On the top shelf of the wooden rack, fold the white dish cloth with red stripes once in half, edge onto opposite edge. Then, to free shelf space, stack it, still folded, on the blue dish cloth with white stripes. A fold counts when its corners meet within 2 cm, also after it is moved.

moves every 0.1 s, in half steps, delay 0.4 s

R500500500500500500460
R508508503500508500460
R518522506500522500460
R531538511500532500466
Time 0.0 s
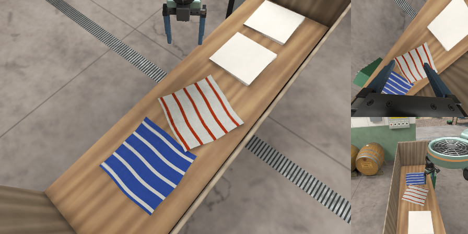C565 R502619366501600500599499489080e427566369

R541550514500534500500
R545558514500534500500
R543560514500534500500
R541562512500534500500
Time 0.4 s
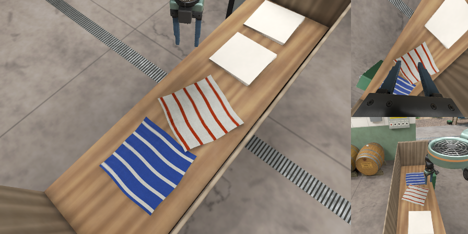C565 R506624368500600500597500474032e430567367

R539564511500532500500e540518483
R535568511498532498500
R533568511498534498500
R531568511500534500500
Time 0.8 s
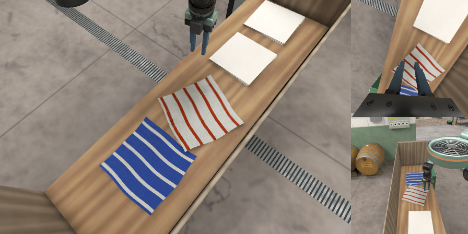C565 R515637371500600500587500450026e440571363

R527570508500534500500
R524568506500534498500e531536495
R518564506500532500500
R512550505500532500500
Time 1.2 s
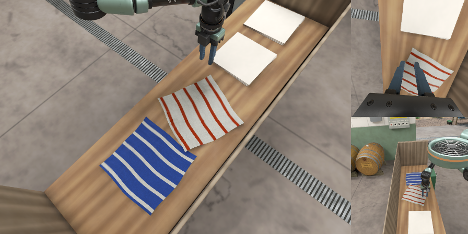C565 R522652373500600500572500430026e450577360

R510536505500532498500e500566504
R506522501498524498500e489584509
R500508498498512500500e493552507
hold
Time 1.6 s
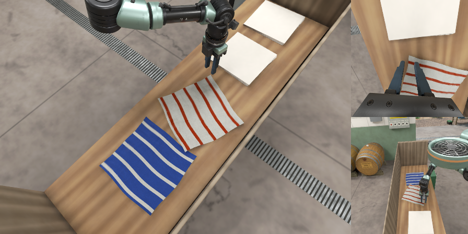C565 R527666375499600500552501414026e455585359

R500500500
hold
R500502502
R500506502
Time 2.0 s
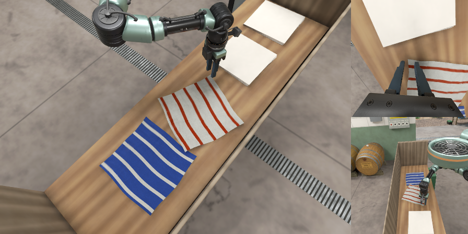C565 R527669374500600500541500409026e454596360

R500510502e498516504
R500512502498500498500e495522506
R500510500
R500510500
R500512500
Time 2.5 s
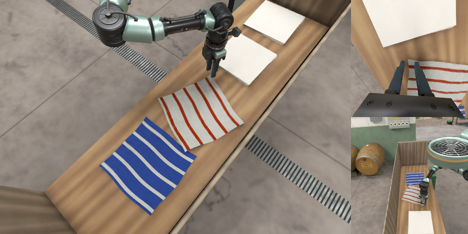C565 R527670375500600500542500409026e454598360

R500512500
R500512500
R500512500
R500512500
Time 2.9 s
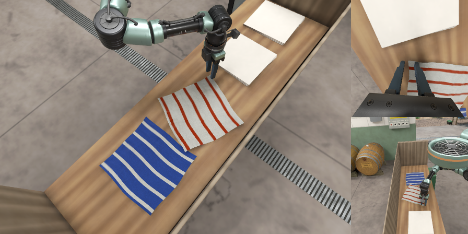C565 R527672375501600499541499409026e453600361

R500510500
R500510500
R500512500
R500500500
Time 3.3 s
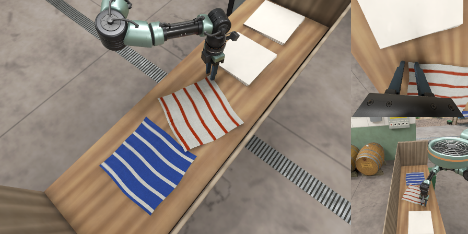C565 R527675375501600499542499409026e453602361

hold
hold
hold
hold
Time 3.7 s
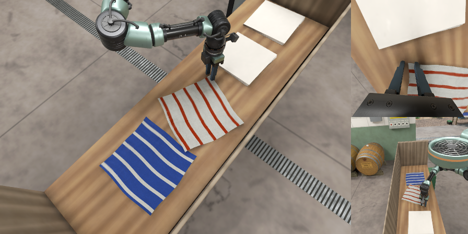C565 R527676375501600498542498409027e453602361

hold
R502500498500500500491
R503500494
R505500492500500500474
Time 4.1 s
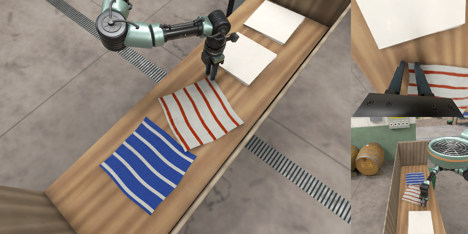C565 R527676375501600499542498409027e453602361

R505500492
R503500492
R503500492
R503502492
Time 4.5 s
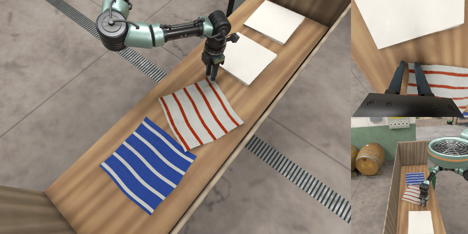C565 R528676374501600499541498409026e454602361

hold
hold
hold
R502490502
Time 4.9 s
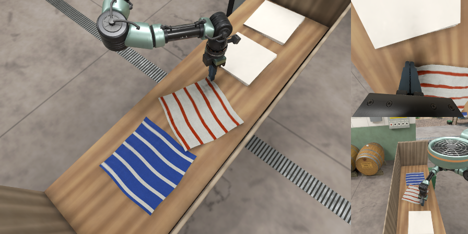C565 R528676372501600499542499409001e454602361

R502478504
R501472506
R503474506
R502486504
hold
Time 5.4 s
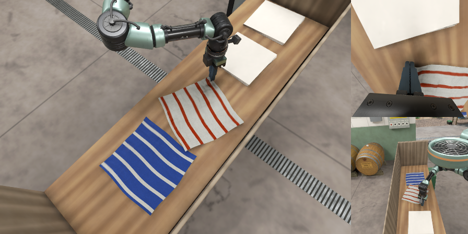C565 R529674372501600499542499409001e454601361

R500500500
hold
R502500502
R501500516e502518504
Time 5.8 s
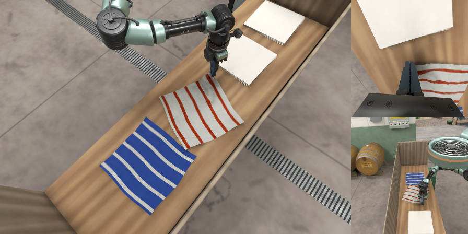C565 R529670374501600499542498409001e455600361

R501500532500498500500e502564518
R500500546e505608539
R500500550e512614549
R500500542e514582541
R500500528e513550529
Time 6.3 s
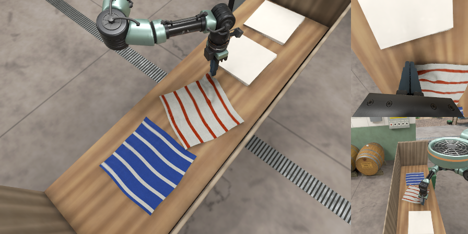C565 R529670376501600499542499409001e455606362

R499500514e507524517
hold
hold
hold
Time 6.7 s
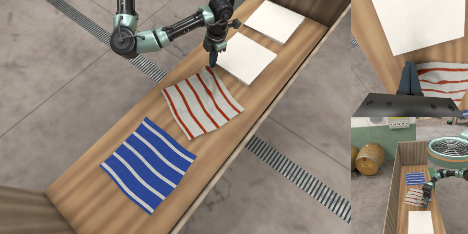C565 R529670386501600499542499409001e457625371

R483502488502492502500
R466502475504484502500
R465494461
R476484450500496500500
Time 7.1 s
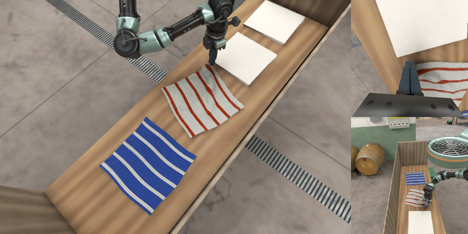C565 R529670387501600499542499409001e457626372

R496482435e491474485
R513484425500500502500e508468479
R531486418e528470478
R546488414e542468478
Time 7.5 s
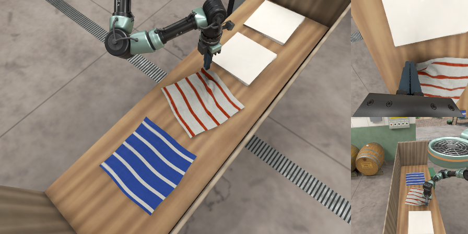C565 R523669378500600500549500413001e450623371

R556494417e554466479
R563498419
R566504430
R563512441
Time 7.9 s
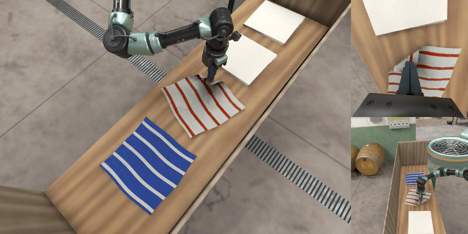C565 R528666361499600501549501413001e455616367

R558518457
R551518470
R538516481
R525510490
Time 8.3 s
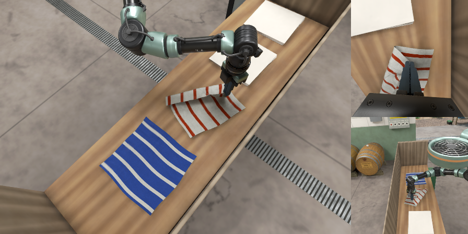C565 R542666346499600501549501413001e471610364

R512506497
R504502500
hold
hold
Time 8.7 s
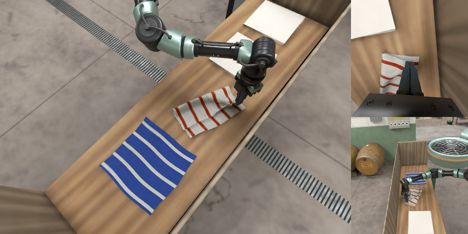C565 R551670341499600501549501413001e480609366

hold
R508502495
R517504491
R519504492
R513504493
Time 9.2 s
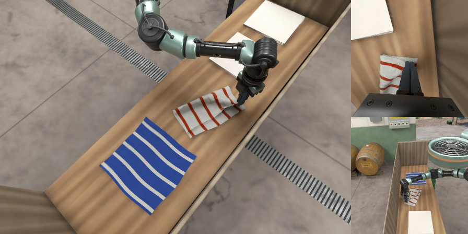C565 R551670341499600500549500413001e481609366

R506502497
hold
hold
hold
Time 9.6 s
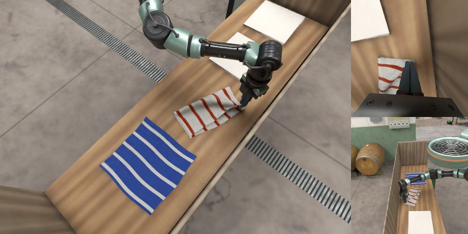C565 R554671339499600500549501413001e485608367

R500500500500500500515
hold
hold
hold
R498498500
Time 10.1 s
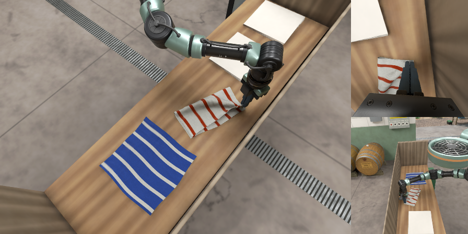C565 R555671339499600500549500413006e485608367

R498494502
R493492507498500498500e485496493
R486494521496500498500
R482504526494500497500
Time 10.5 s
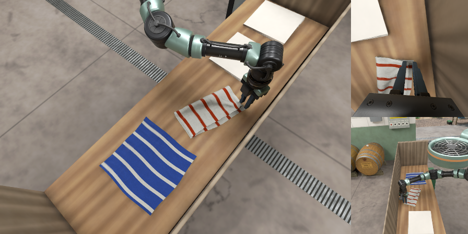C565 R555671339499600500549501413016e485608367

R484518525
R490524517
R497526508
R500522502
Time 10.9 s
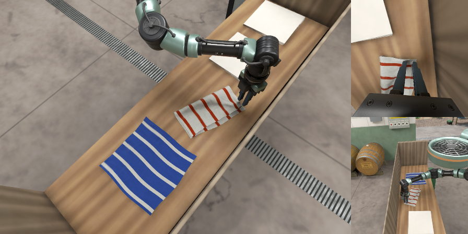C565 R552670343501600497549497413016e479609366

R500516500
R502508496
R505504490
R507504485500500500514
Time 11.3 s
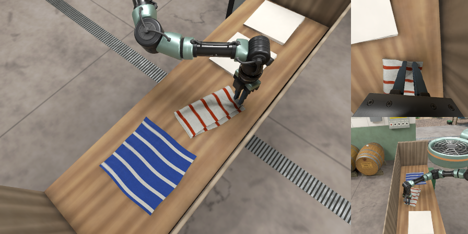C565 R551675345501600497549497413016e477613367

R508504483
R507504485500500500521
R507502485
R507504491500500500516
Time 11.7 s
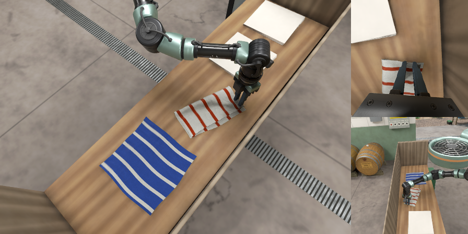C565 R552676343501600497549497413023e479612367

R505504492
hold
hold
hold
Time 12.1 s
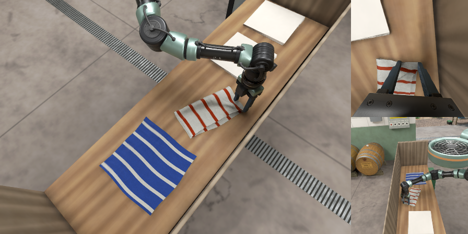C565 R553675340501600498549497413058e482611367

hold
R500488498
R500472498500498500479
R494468497500484500500
R484472495500470500500e479482488
R469478491500464500500
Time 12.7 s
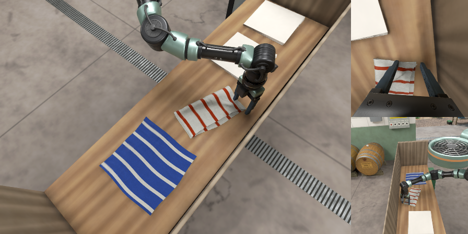C565 R553675340501600498549498413059e482610367

R457482486500464500500
R449486483500464500500
R449490483502462502500
R449492483502462502500
